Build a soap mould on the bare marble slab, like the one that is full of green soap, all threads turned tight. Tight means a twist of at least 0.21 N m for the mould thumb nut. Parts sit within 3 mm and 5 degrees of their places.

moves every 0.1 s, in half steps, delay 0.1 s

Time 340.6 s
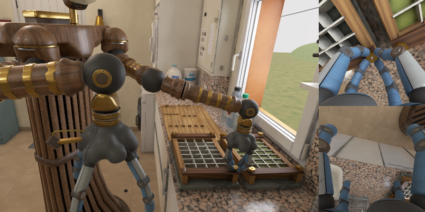C520 R476591355500600500545500589196t500390679i609500679m500609679r391500679e372533355 L596644454500600500596500529022t500520679i520500679m500478678r478500678e496552479

hold
hold
hold
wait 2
L498492500
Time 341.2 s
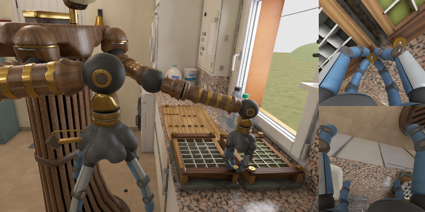C520 R476591355500600500545500589196t500390679i609500679m500609679r391500679e372533355 L597644454500600501599500517022t500520679i520500679m500478678r478500678e496553479

hold
hold
L497498503
hold
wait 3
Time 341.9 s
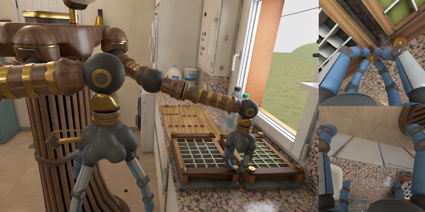C520 R476591355500600500545500589196t500390679i609500679m500609679r391500679e372533355 L596644454500600501599500517022t500520679i520500679m500478678r478500678e496553479

Li484504491
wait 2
L498496502500498500500t500491496i488502494m498510496r510499496
L498492500498496500500t500497499i496501498m499503499r503500499
L498492500498494500500t500501500i501500500m500499500r499500500
L498494502500486500500
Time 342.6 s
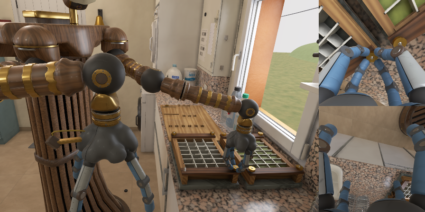C520 R476591355500600500545500589196t500390679i609500679m500609679r391500679e372533355 L596644454500600500598500519024t500521680i521500679m500478679r478500679e496553479

L498496502500460500500t500501499i501500499m500498499r498500499
L498498502500434500500t500502499i501500499m500498499r497500499
L498498502500416500500t500506499i505500499m500495500r495500500e510504508
L499498504500408500500t500506500i505499500r496500501
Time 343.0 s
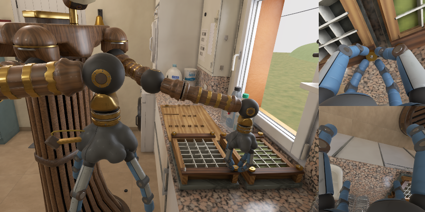C520 R476591355500600500545500589196t500390679i609500679m500609679r391500679e372533355 L596643454500600500585500553029t500524679i524501679m500476678r476500678e496553479

L499498504500406500500i505499500m500498501r498500501
L497500505500404500500t500501500i502499500e508506506
L498498502500404500500
L499498504500404500500t500499500i499500500
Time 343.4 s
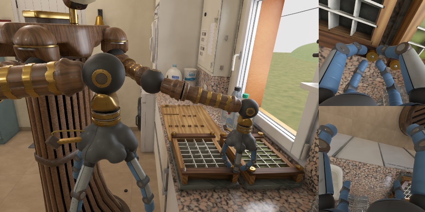C520 R476591355500600500545500589196t500390679i609500679m500609679r391500679e372533355 L596643454500600500529500596036t500529679i529500679m500472679r473500679e496553479

L499500504500406500500e510506508
L499500504500406500500
L499496504500404500500
L497498505500404500500e510506506
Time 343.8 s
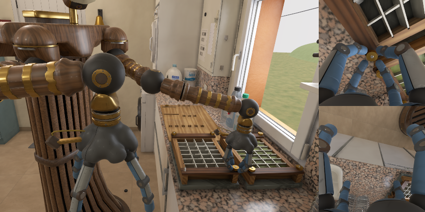C520 R476591355500600500545500589196t500390679i609500679m500609679r391500679e372533355 L597643454500600500459500591036t500528679i528500679m500473679r473500679e496554479

L497498503500406500500
L498498502500406500500
L498498502500404500500e510504508
L499500504500404500500
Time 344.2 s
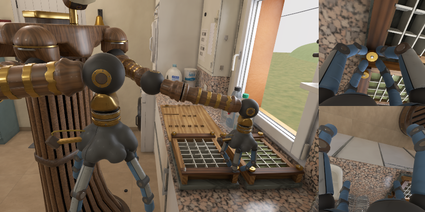C520 R476591355500600500545500589196t500390679i609500679m500609679r391500679e372533355 L596643454500600501409499541035t500528679i528500679m500473679r473500679e496555479

L499496504500404498500
L497498505500406498500e505504503
L498498502498406500500
L498498502498404500500
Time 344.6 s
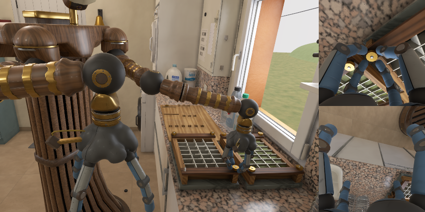C520 R476591355500600500545500589196t500390679i609500679m500609679r391500679e372533355 L596643454500600500405500470035t500528679i528500679m500473679r473500679e495555478

L499500504500404500500e510504508
L498498502500406500500
L498496502500406500500
L497500505500404500500e508506506
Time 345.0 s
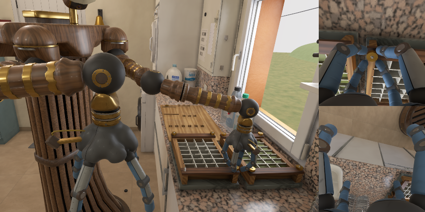C520 R476591355500600500545500589196t500390679i609500679m500609679r391500679e372533355 L596643454500600500449500414035t500528679i528500679m500473679r473500679e496555479

L498498502500404498500
L498496502500404498500
L499498504500406500500e510504508
L499498504500406500500
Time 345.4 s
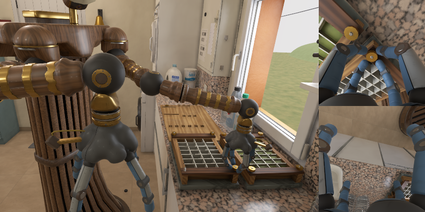C520 R476591355500600500545500589196t500390679i609500679m500609679r391500679e372533355 L596643454500600500519500402035t500528679i528500679m500473679r473500679e495556478

L498496502500404500500e512502508
L497498503500416500500
L498498502500440500500
L499498504500456500500
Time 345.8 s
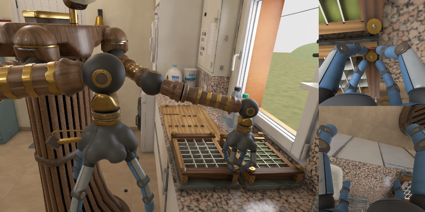C520 R476591355500600500545500589196t500390679i609500679m500609679r391500679e372533355 L596643454500600500575500434035t500528679i528500679m500473679r473500679e496555479

L499498504500462498500
L498498502500472498500e507500505
L498498502500486500500
hold
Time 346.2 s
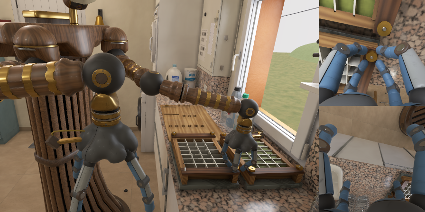C520 R476591355500600500545500589196t500390679i609500679m500609679r391500679e372533355 L597643454500600500589500454035t500528679i528500679m500473679r473500679e495556478

hold
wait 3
L497500505
hold
hold
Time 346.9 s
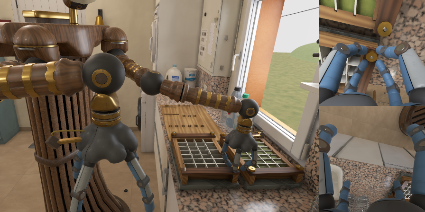C520 R476591355500600500545500589196t500390679i609500679m500609679r391500679e372533355 L596643454500600500589500454035t500528679i528500679m500473679r473500679e496555479

hold
L498500502500502500500t500495500i495500500m500505500r504500500
L498500502500506500500
L499498504498510500500t500494500i495500500m500505500r505500500
L499496504498516500500t500494500i495500500m500505500r505500500
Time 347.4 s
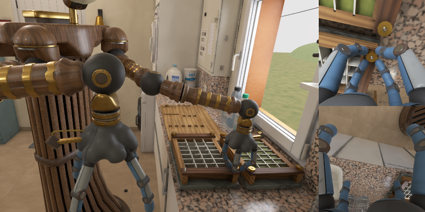C520 R476591355500600500545500589196t500390679i609500679m500609679r391500679e372533355 L596644454500600501588500453029t500524679i525500679m500476679r475500679e496556479

L499498504500540500500t500494500i495500500m500502500r505500500
L499498504500566500500t500500499i494500500m500500499r501500500e510502508
L497500505500584500500t500489494i486501492m501515492r514500492
L497500505500592500500t500479487i473501482m501529482r528500482
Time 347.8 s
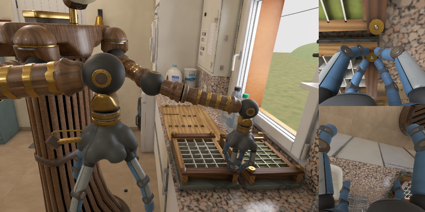C520 R476591355500600500545500589196t500390679i609500679m500609679r391500679e372533355 L597643454500600500570500429025t500521680i522499680m499477680r477500680e496555479

L497498503500594500500t500472482i464501473m501538474r538499473e510502506
L498498502500596500500
L497496505498596500500m500536476
L497496505498596500500e508500506
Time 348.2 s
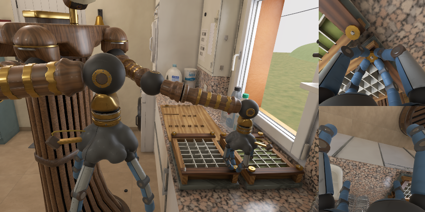C520 R476591355500600500545500589196t500390679i609500679m500609679r391500679e372533355 L597644454500600501507501400021t500520679i520499678m500479678r479500678e496555479

L499496504500596500500r536499475
L499496504500596500500e514500509
L499496504500594500500
L499496504500594500500
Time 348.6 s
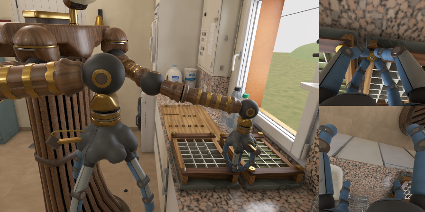C520 R476591355500600500545500589196t500390679i609500679m500609679r391500679e372533355 L596644454500600500438500421021t500520679i520500678m500480678r479501678e496555479

L499496504500596500500e512502508
L499496504500596500500
L499496504498596500500
L499496504500596500500e512500508
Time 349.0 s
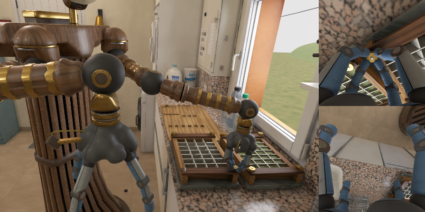C520 R476591355500600500545500589196t500390679i609500679m500609679r391500679e372533355 L596644454500600500402500481021t500520679i520500678m499480678r479501678e496555479

L499496504500596500500
L499496504500594500500
L499496504500584500500e512502508
L499496504500572500500
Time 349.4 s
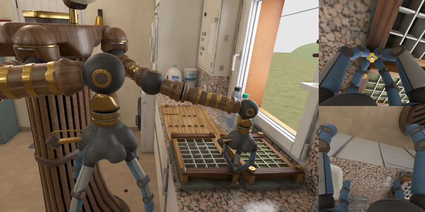C520 R476591355500600500545500589196t500390679i609500679m500609679r391500679e372533355 L596644454500600500414500551021t500520679i520499678m499480678r479501678e496555479

L501496504500566500500i465502475r536497475
L501496504500566500500
L501496504500566500500e514500509
L501496504500566500500
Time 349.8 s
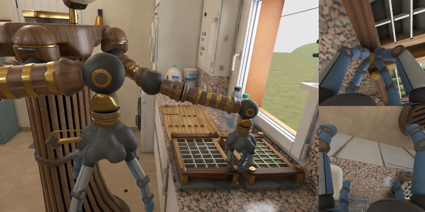C520 R476591355500600500545500589196t500390679i609500679m500609679r391500679e372533355 L596644454500600500451500587021t500520679i520499678m499480678r479501678e496555479

L501496504500566500500i466504475m503535476r536496474
L501496504500566498500
L498498502500478500500i466506475m505535476r537494474e512504508
L498498502
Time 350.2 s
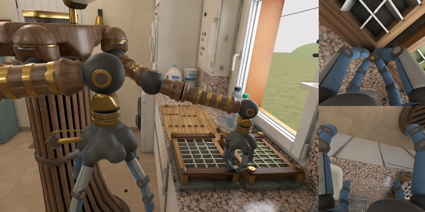C520 R476591355500600500545500589196t500390679i609500679m500609679r391500679e372533355 L596644454500600500498500600021t500520679i519497678m496479678r479503678e496555479

hold
hold
Lt499474483i464503474m499535476r535497475
L497498503500504500500
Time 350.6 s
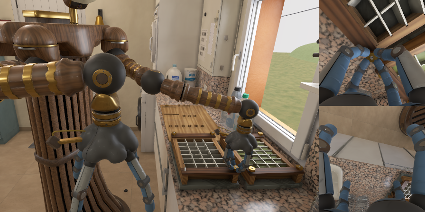C520 R476591355500600500545500589196t500390679i609500679m500609679r391500679e372533355 L596644454499600500476499597021t500520679i520500678m501479678r480499678e496554479

L499496504500510498500
L499494504500514498500
L499494504500516500500
L499494504500516500500
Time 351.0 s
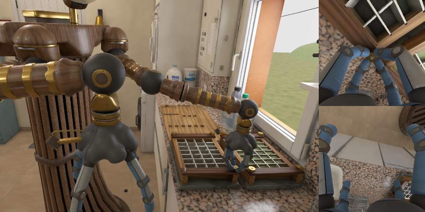C520 R476591355500600500545500589196t500390679i609500679m500609679r391500679e372533355 L596644454500600500482500598021t500520679i520499678m500479678r480500678e495554478

L499494504498516500500
L498494502500516500500
L500494502500512500500t499473483i465506475m504535476r536494474
L497498505500498500500
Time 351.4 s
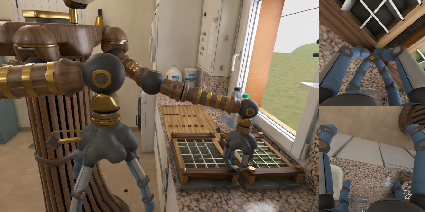C520 R476591355500600500545500589196t500390679i609500679m500609679r391500679e372533355 L596644454500600500493500600021t500520679i520498678m497479678r479502678e496554479

hold
Lt499474483i465508475r536493474
hold
hold
L498496502500508500500
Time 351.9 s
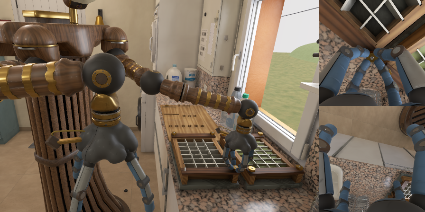C520 R476591355500600500545500589196t500390679i609500679m500609679r391500679e372533355 L596644454500600500492500600021t500520679i520498678m498479678r479501678e496555478

L500496502500514500500
L500494502500516500500t499474483i465509475m506535476r536492474
L501494504500516500500
L501496504500516500500
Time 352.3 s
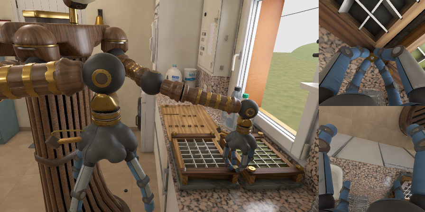C520 R476591355500600500545500589196t500390679i609500679m500609679r391500679e372533355 L596644454500600501498499600021t500520679i520498678m498479678r479502678e496555479

L500496502498514498500
L500494502498510498500
L499498504500500500500t499474483i465510475m507535476r536490474
Lt499473483
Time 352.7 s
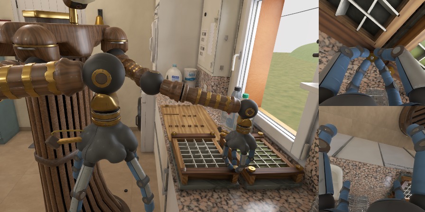C520 R476591355500600500545500589196t500390679i609500679m500609679r391500679e372533355 L596644454500600500506500600021t500520679i520498678m498479678r479502678e496555479

Lt499474483i465511475
Lt499474483
Lt499474483
Lt499476485i467506477m504532479r534495476
Lt499489494i485504491m503516492r516496491
L498496502t500501500i500501500m500501500r500499500
Lt500501500i501500500m500499500r499500500
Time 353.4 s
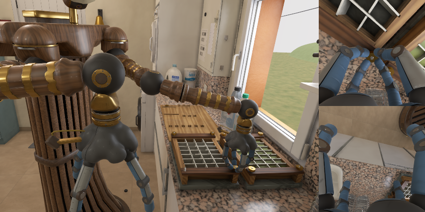C520 R476591355500600500545500589196t500390679i609500679m500609679r391500679e372533355 L596644454500600500504500600022t500520679i520498678m498479679r479502678e496555479

L499494504t500501500i501501500m500499500r499499500
L497476505t500501499i501501499m501498499r499499499
L497450507t500503499i503501499m501497499r497499499
L488446538500494500500t500505500i505501500m501496500r496499500
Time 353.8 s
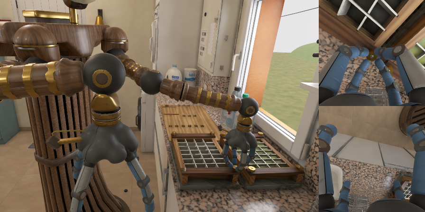C520 R476591355500600500545500589196t500390679i609500679m500609679r391500679e372533355 L596641455500600500505500600026t500522679i522499678m498477678r477501678e495554478

L473466578500484500500i505501501m501496501e469476480
L465486606500468500500e469480480
L463498617500448502500t500501500m501499500r499500500
L464502619500436502500
